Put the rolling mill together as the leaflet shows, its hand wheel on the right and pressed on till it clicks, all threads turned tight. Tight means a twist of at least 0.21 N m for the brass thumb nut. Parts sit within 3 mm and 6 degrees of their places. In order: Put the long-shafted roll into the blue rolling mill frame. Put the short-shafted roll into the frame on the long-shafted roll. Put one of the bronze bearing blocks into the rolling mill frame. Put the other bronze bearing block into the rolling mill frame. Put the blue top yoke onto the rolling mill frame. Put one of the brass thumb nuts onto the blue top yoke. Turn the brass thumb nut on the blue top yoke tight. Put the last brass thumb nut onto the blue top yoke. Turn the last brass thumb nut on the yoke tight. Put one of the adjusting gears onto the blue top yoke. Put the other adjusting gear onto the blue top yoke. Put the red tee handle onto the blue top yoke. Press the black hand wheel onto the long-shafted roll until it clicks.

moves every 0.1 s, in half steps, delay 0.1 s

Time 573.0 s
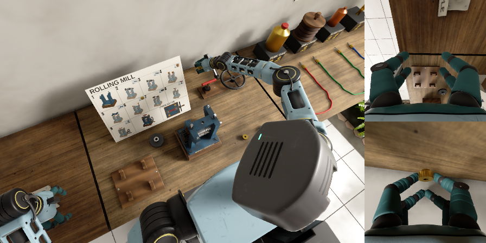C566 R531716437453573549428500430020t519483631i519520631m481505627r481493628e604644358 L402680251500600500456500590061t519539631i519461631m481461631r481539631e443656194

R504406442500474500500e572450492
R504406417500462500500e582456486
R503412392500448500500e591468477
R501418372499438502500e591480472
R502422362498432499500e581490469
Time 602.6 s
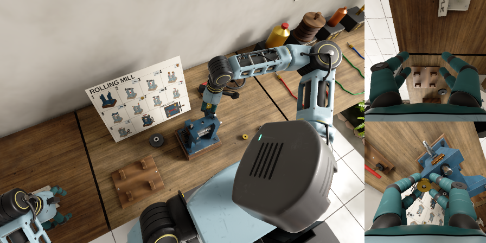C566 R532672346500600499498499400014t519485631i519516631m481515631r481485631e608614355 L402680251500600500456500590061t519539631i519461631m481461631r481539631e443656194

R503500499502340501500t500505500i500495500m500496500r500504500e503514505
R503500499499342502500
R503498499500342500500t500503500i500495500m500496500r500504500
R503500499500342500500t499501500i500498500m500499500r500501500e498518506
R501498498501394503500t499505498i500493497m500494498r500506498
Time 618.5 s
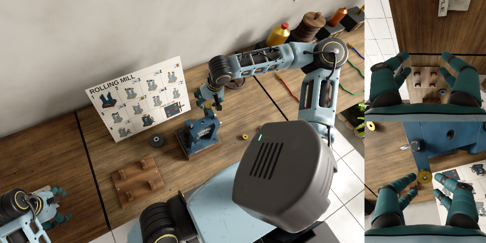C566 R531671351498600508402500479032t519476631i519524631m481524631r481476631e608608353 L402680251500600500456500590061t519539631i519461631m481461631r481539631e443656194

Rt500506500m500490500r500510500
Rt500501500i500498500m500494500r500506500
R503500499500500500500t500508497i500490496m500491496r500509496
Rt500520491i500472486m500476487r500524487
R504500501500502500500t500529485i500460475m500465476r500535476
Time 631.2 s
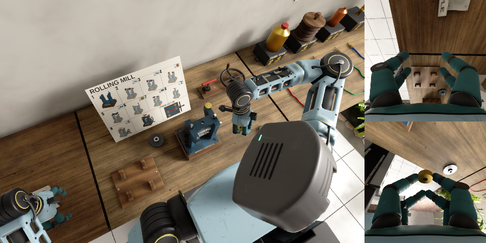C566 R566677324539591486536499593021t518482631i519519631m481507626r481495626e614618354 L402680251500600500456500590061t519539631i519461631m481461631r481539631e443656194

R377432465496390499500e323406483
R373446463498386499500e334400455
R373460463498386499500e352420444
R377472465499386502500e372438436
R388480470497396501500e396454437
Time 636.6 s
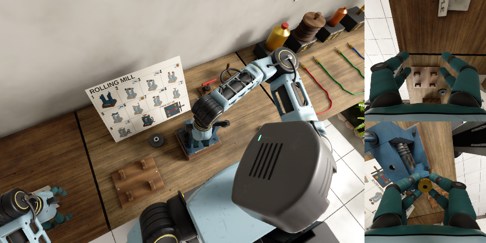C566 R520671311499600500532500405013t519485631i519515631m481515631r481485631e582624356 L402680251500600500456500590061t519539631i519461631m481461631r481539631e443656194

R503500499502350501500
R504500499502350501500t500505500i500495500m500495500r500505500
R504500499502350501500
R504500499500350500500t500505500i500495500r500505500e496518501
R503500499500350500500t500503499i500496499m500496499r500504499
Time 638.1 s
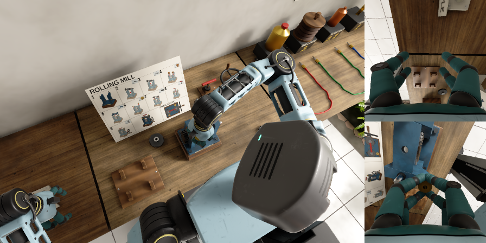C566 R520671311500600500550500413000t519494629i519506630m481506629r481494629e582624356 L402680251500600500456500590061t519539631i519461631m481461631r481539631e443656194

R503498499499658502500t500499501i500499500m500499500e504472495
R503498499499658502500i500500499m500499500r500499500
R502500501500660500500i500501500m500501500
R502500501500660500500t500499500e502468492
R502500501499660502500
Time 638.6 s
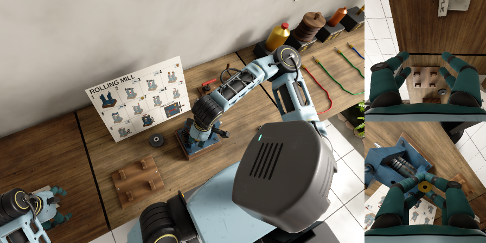C566 R520671311500600501444501417000t519493630i519507630m481507630r481493630e582618355 L402680251500600500456500590061t519539631i519461631m481461631r481539631e443656194

R503498499499658502500
R503498499499658502500m500499500
R503498499497658501500t499502499i500497499m500497499r500503499e505470491
R503500499499660502500t499503499i500496499m500496499r500504499
R503498499499660502500m500496499e506462487
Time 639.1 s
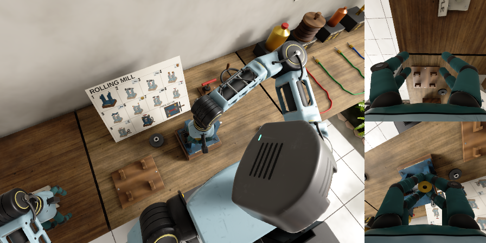C566 R520671311500600500401500514000t519492630i519506630m481507630r481493630e584612353 L402680251500600500456500590061t519539631i519461631m481461631r481539631e443656194

R503498499499660502500
R503498499499658502500t500502500i500498499m500497499r500503499
R503500499499658502500t500501499i500499499m500498499r500502499e506460483
R503500499499658502500t500501500m500499500r500501500
R503500499500660500500t500499500i500501500m500500499r500500499
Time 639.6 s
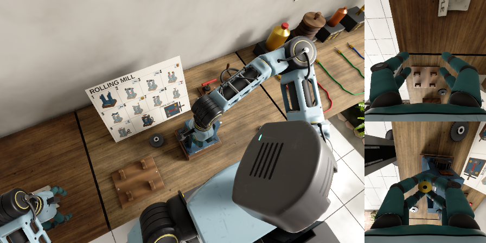C566 R520671311500600500469500595000t519492630i519506630m481507630r481493630e585604350 L402680251500600500456500590061t519539631i519461631m481461631r481539631e443656194

R503500499500660500500t500497500i500504500m500503500r500497500e505458478
R503500499500632500500t500494501i500507501m500506501r500493501
R503498499499584502500t500493501i500508501m500507501r500492502
Ri500508501m500507501r500492501
hold
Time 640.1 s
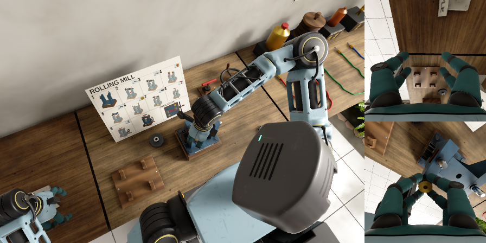C566 R520671311500600500556500583010t519486631i519513631m481513631r481487631e586598347 L402680251500600500456500590061t519539631i519461631m481461631r481539631e443656194

Ri500501500m500502500r500499500
hold
R503500499502492501500
R503500499503452499500
R503500499501404498500
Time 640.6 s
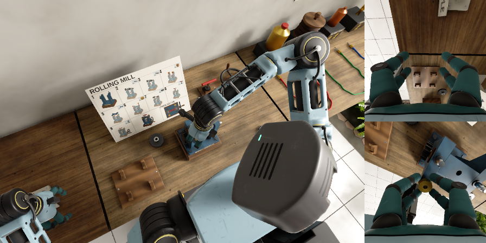C566 R520671311499600500556500583014t519485631i519515631m481515631r481485631e585599347 L402680251500600500456500590061t519539631i519461631m481461631r481539631e443656194

R503500499501364498500e494534519
R504500501500348500500
R504500501500342500500
R503500499500342500500e494538517
R503500499500342500500
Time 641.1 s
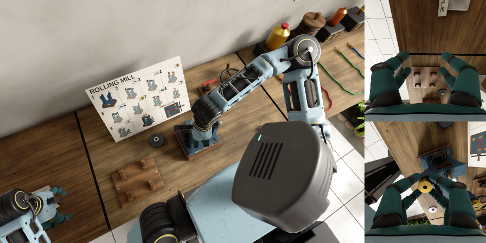C566 R520671311500600501466499594014t519485631i519515631m481515631r481485631e585606351 L402680251500600500456500590061t519539631i519461631m481461631r481539631e443656194

R503498499500342500500
R503498499500342500500e494536513
R503500499501342498500
R503500499501342498500
R503500499501342498500e491530508
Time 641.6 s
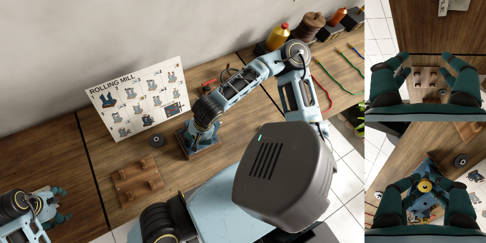C566 R520671311500600500401500511014t519485631i519515631m481515631r481485631e583614354 L402680251500600500456500590061t519539631i519461631m481461631r481539631e443656194

R503500499500342500500
R503500499502340501500
R503500499500340500500e494528506
R504500499500342500500
R503500499500342500500
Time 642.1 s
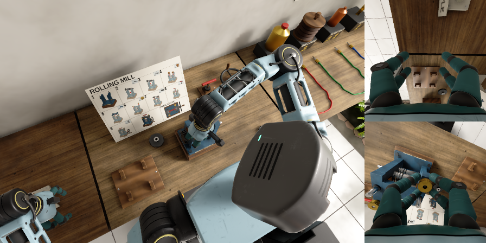C566 R520671311500600500447500415014t519485631i519515631m481515631r481485631e583620356 L402680251500600500456500590061t519539631i519461631m481461631r481539631e443656194

R503500499502342501500e491522501
R503500499502342501500
R503498499503342499500
R504498499503342499500
R503498499502342501500t500506500i500495500m500495500r500505500e495522503
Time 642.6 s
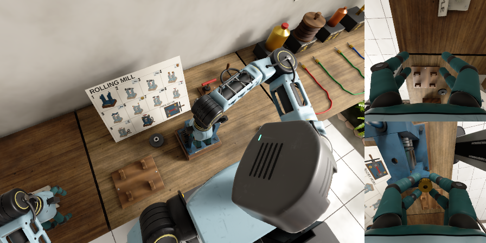C566 R520671311500600500553500415014t519485631i519515631m481515631r481485631e581625356 L402680251500600500456500590061t519539631i519461631m481461631r481539631e443656194

R503500499500340500500
R503500499500340500500m500495500r500505500
R504500499501342498500t500503499i500496499m500496499r500504499e494518500
R503500499502358501500t500506498i500491497m500491497r500509497
R503500499502440501500t500508496i500488495m500488495r500512495
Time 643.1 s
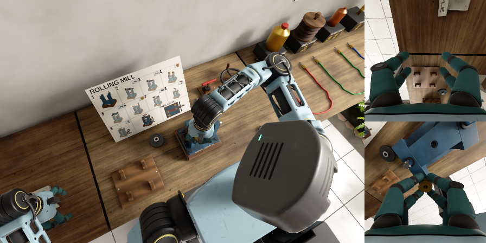C566 R520671311500600500600500510003t519491631i519510631m481510631r481490631e580629357 L402680251500600500456500590061t519539631i519461631m481461631r481539631e443656194

R503500499499536502500t500506497i500490496m500491496r500510496
R502500501499612502500t499502499i500495498m500496498r500504498e504482499
R502498501499646502500t499500500i500498499m500498499r500502499
R503498499500656500500
R503498499500660500500t500499501m500498500r500501500
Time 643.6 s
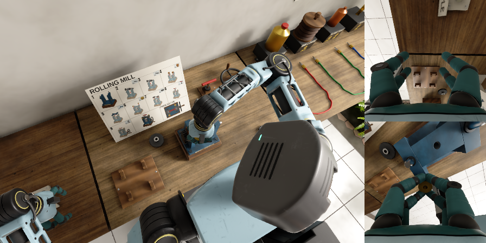C566 R520672311499600501596501474000t519494630i519506630m481508630r481494630e581627356 L402680251500600500456500590061t519539631i519461631m481461631r481539631e443656194

R503500499500660500500i500499500m500499500e501474496
R503500499499660502500i500500501r500501500
R503500499499658502500t500499500r500500499
R503500499499658502500r500499500
R502500501497660501500e504474495
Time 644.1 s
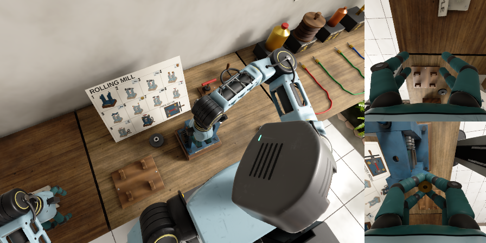C566 R520672311499600501518501402000t519493630i519507630m481508630r481493630e582623356 L402680251500600500456500590061t519539631i519461631m481461631r481539631e443656194

R502500501497660501500i500501500
R502500501499660502500m500501500
R502500501499658502500e504470493
R502500501500658500500
R503498499499658502500m500499500
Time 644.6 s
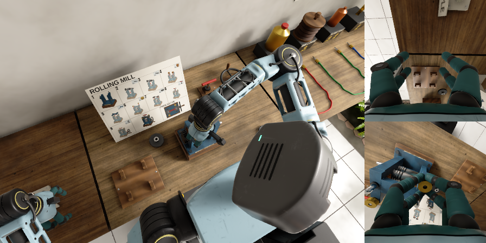C566 R520672311500600501420500440000t519492630i519507630m481508630r481493630e583617355 L402680251500600500456500590061t519539631i519461631m481461631r481539631e443656194

R503498499497660501500t499501500i500499500m500498500r500502500e505468491
R503500499499660502500m500497499
R503500499499660502500m500498499
R503500499499658502500r500501500e504464487
R503500499499658502500i500501500m500499500
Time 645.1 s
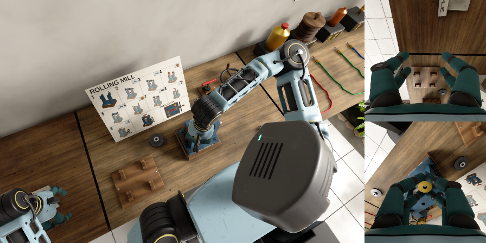C566 R520672311500600501411500547000t519492631i519507630m481508630r481493631e584610353 L402680251500600500456500590061t519539631i519461631m481461631r481539631e443656194

R503500499499658502500r500500499
R503498499499660502500t500499500m500499500r500499500
R503500499499660502500m500500499e504460480
R503500499499660502500t500498500i500502500m500502500r500498500
R503500499500650500500t500495501i500506501m500505501r500495501
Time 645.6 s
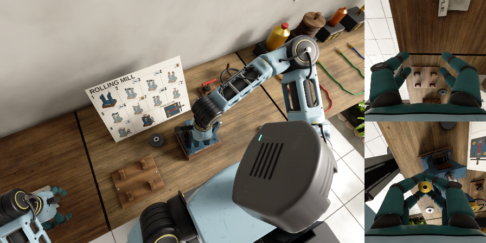C566 R520672311500600500503500600000t519492631i519507630m481508630r481493630e585602350 L402680251500600500456500590061t519539631i519461631m481461631r481539631e443656194

R503498499500608500500t500494501i500508501m500506501r500492501
R503498499500560500500t500494500i500508501m500506500r500492501
Rt500497500m500505500r500494500
Ri500502500r500498500
Rm500501500
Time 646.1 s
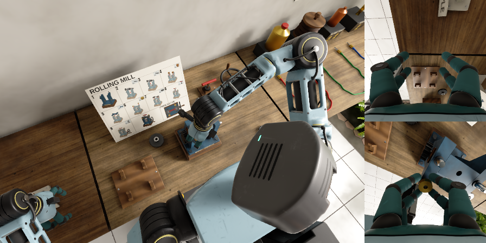C566 R520672311500600500558500581014t519485631i519515631m481515631r481485631e585599348 L402680251500600500456500590061t519539631i519461631m481461631r481539631e443656194

R503500499
R503500499500474500500
R503500499500426500500e497516510
R503500499500382500500
R502500501500354500500
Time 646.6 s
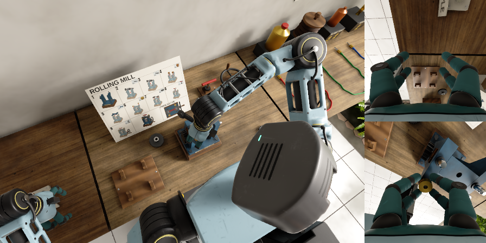C566 R520672311500600500540500592014t519485631i519515631m481516631r481485631e585601349 L402680251500600500456500590061t519539631i519461631m481461631r481539631e443656194

R502500501500344500500e496538520
R502500501500342500500
R504500499500342500500
R503498499500342500500
R503500499500342500500e494536513
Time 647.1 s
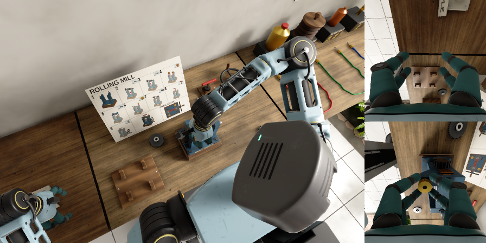C566 R520672311500600500437500578014t519485631i519515631m481516631r481485631e584610353 L402680251500600500456500590061t519539631i519461631m481461631r481539631e443656194

R503500499502342501500
R503500499502342501500
R503500499500342500500e493530508
R503498499501340498500
R503500499501340498500
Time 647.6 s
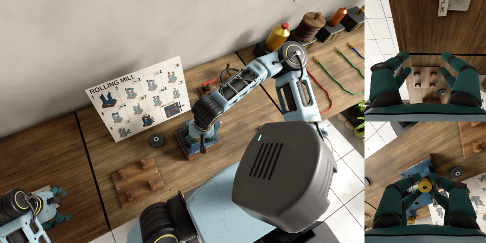C566 R520672311499600500402499478014t519485631i519515631m481516631r481485631e583616355 L402680251500600500456500590061t519539631i519461631m481461631r481539631e443656194

R504500499503340499500
R504500499502342501500e494528504
R503500499500342500500
R503500499500342500500e495520503
R503500499501342498500
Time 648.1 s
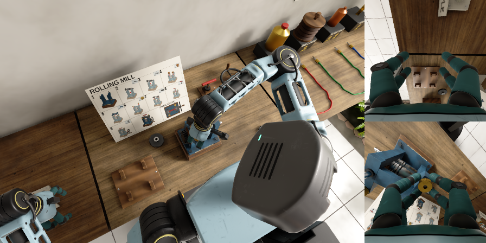C566 R520672311500600500477500403014t519485631i519515631m481516631r481485631e582622356 L402680251500600500456500590061t519539631i519461631m481461631r481539631e443656194

R503498499502342501500
R503498499502340501500
R503498499502340501500e495522503
R504500499502340501500t500505500i500495500m500495500r500505500
R503500499503342499500
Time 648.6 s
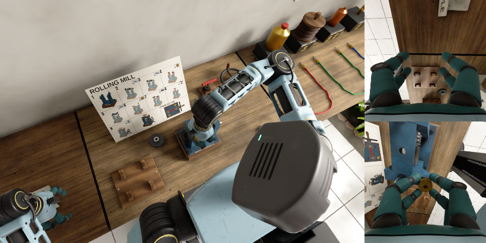C566 R520672311499600500578501437014t519485631i519515631m481516631r481485631e581627356 L402680251500600500456500590061t519539631i519461631m481461631r481539631e443656194

R503500499501342498500t500505500i500495500r500505500e492518499
R503500499500342500500t500502499i500497499m500498499r500503499
R503500499500394500500t500505498i500493497m500493497r500507497
R504500499500488500500t500508497i500487495m500488495r500512495
R504500499500580500500t500509496i500486494m500486494r500513494e501484498
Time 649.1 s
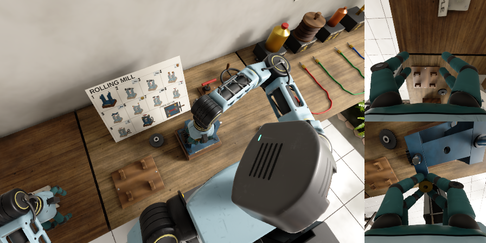C566 R520672311500600500595500530001t519492630i519509630m481509630r481492630e580630357 L402680251500600500456500590061t519539631i519461631m481461631r481539631e443656194

R503498499499634502500i500489495m500488495
R503498499499654502500m500490496r500509496
R503498499499658502500t500505498i500492496m500492496r500508496
R503498499500658500500i500493497m500492497r500507497
R503498499500658500500t500504498m500493497r500506497e501474496
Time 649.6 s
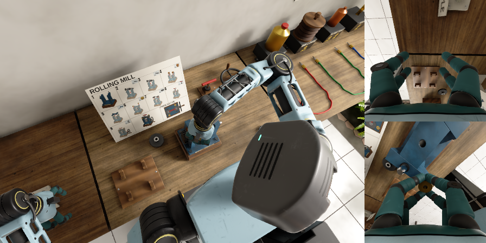C566 R520672311499600500582501443000t519494629i519506629m481507629r481494629e581626356 L402680251500600500456500590061t519539631i519461631m481461631r481539631e443656194

R503498499500658500500t499504499i500494498r500506498
R503498499500660500500i500495498m500494498r500505498
R503498499499660502500t499503499
R503500499499660502500i500496498m500495498r500504498e506472496
R502500501499658502500t500502499i500498499m500497499r500503499
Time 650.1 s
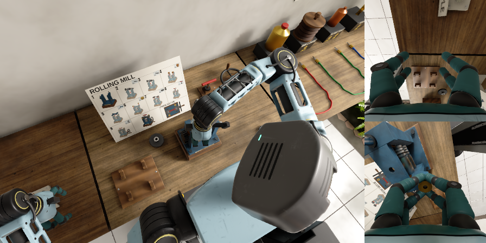C566 R520672311500600501485501401000t519493630i519506630m481507630r481494630e582622356 L402680251500600500456500590061t519539631i519461631m481461631r481539631e443656194

R502500501499658502500t500501500i500499500m500498500r500501500
R503498499497658501500i500499500m500499500e504472493
R503498499497660501500t499500500i500501500r500500501
R502500501497660501500m500499500
R503500499499660502500m500500499e503468490
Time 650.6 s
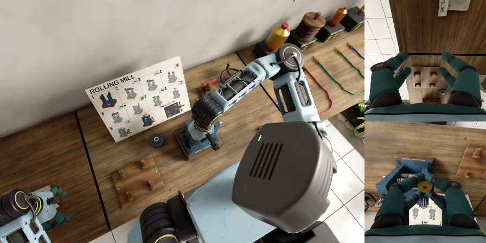C566 R520672311500600500405500470000t519492631i519507630m481508630r481493630e583616355 L402680251500600500456500590061t519539631i519461631m481461631r481539631e443656194

R503500499500658500500m500501500r500499500
R503500499500658500500t500499500i500501501
R503500499499658502500e504464487
R503500499499658502500
R503500499499658502500t500501500i500499500m500499500r500500499
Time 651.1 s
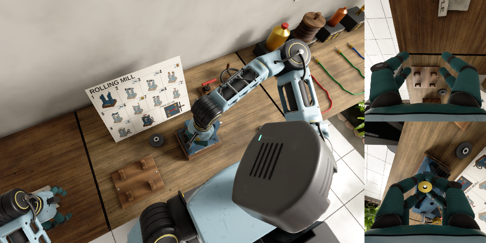C566 R520672311500600501431500572000t519491631i519507630m481508630r481493630e584609352 L402680251500600500456500590061t519539631i519461631m481461631r481539631e443656194

R503500499499658502500t500502499i500498499m500497499r500501499e504462482
R503500499499660502500t500501500i500499500m500498500
R503498499500660500500t500498500i500503500m500502500r500497501
R503498499500632500500t500494501i500507501m500506501r500493502
R503500499500584500500t500493501i500508501m500507501r500491502
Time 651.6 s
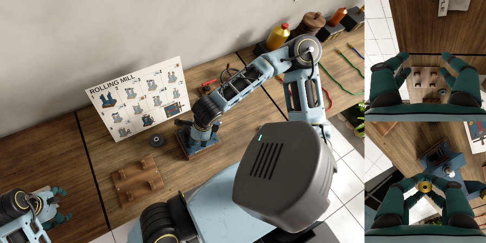C566 R520672311500600500535500594000t519491630i519508630m481509630r481493630e585601349 L402680251500600500456500590061t519539631i519461631m481461631r481539631e443656194

Rt500494501i500508501m500507501r500491501
Rt500497500m500504500
Rt500499500i500502500m500501500r500498500
hold
R503498499500492500500i500499500r500501500
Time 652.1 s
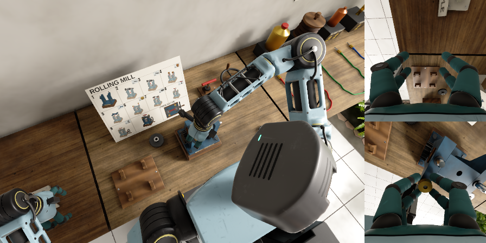C566 R520672311500600500558500582015t519484631i519516631m481516631r481484631e585600348 L402680251500600500456500590061t519539631i519461631m481461631r481539631e443656194

R503498499500452500500e497506503
R503498499500404500500
R503500499500364500500
R503500499500348500500e494538519
R502500501500342500500
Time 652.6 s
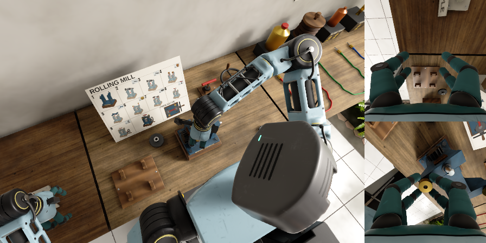C566 R520672311500600500498500600014t519484631i519515631m481515631r481485631e585605351 L402680251500600500456500590061t519539631i519461631m481461631r481539631e443656194

R502500501500342500500
R503500499500342500500e495538515
R504500499500342500500
R504500499500340500500
R503500499500340500500e495528509
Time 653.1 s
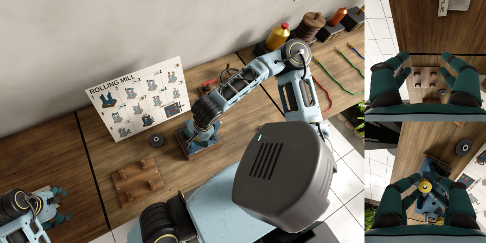C566 R520672311500600500409500542014t519484631i519515631m481515631r481485631e584612354 L402680251500600500456500590061t519539631i519461631m481461631r481539631e443656194

R503500499500342500500
R503500499502342501500
R503500499502342501500
R503500499503342499500
R503500499501342498500e491522503
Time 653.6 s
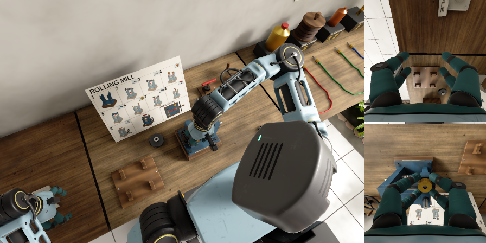C566 R520672311499600500422500437014t519484631i519515631m481515631r481485631e583619355 L402680251500600500456500590061t519539631i519461631m481461631r481539631e443656194

R503498499501340498500
R503498499500340500500
R503498499500340500500
R503500499502342501500
R504500499502342501500e492520499
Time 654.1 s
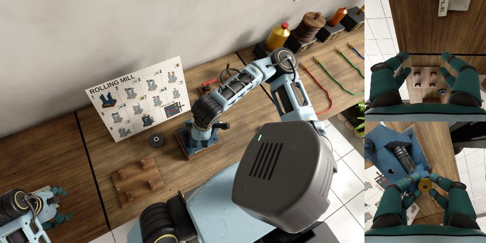C566 R520672311500600500523500403014t519484631i519515631m481515631r481485631e582624356 L402680251500600500456500590061t519539631i519461631m481461631r481539631e443656194

R503500499502342501500
R503500499502342501500t500506500i500495500m500494500r500505500
R503500499500342500500
R504500499501342498500i500495500r500505500e494516500
R504500499501340498500t500503498i500495498m500495498r500505498
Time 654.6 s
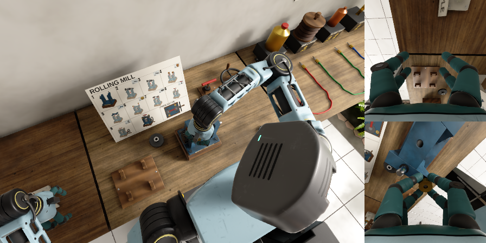C566 R520672311500600500597500477005t519490631i519511631m481510631r481489631e581629357 L402680251500600500456500590061t519539631i519461631m481461631r481539631e443656194

R503500499502356501500t500501500i500498500m500499500r500502500
R503500499502440501500
R503498499499536502500i500499500m500499500r500501500
R502500501499612502500t500504498i500492497m500494497r500506497e504480499
R502500501499646502500t500506497i500490496m500491496r500510496
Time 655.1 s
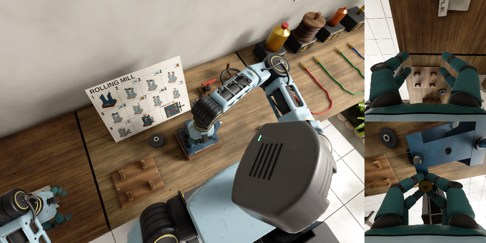C566 R520672311500600500600500506001t519491631i519509631m481509631r481492631e580630357 L402680251500600500456500590061t519539631i519461631m481461631r481539631e443656194

R503500499500656500500t500504498i500493497m500492497r500506497
R503498499500660500500t500502499i500497498m500495498r500503499
R503498499500660500500t499501500i500498499m500496499
R503498499499660502500t499500500m500497499r500501500e505476497
R503498499499658502500i500498500
